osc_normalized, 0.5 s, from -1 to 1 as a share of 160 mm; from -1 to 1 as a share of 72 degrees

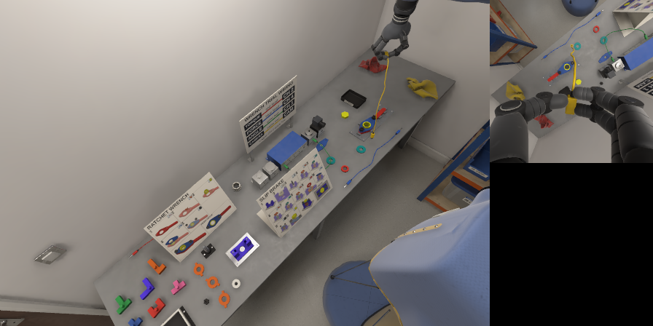R 823 -475 1347, 1 0 -100, 44 90 0, 7, tips 0 -16 158, 15 12 159, -15 15 160. Base. Camera 139 513 2245, 51 -14 -85, -47 -87 -14

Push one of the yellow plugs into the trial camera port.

[0.000, 0.000, 0.000, 0.000, 0.000, 0.000, 1.00, 0.000, 0.000, 0.000, 0.000, 0.000, 0.000, 0.000, 0.000, 0.000, 0.000, 0.000, 0.000]
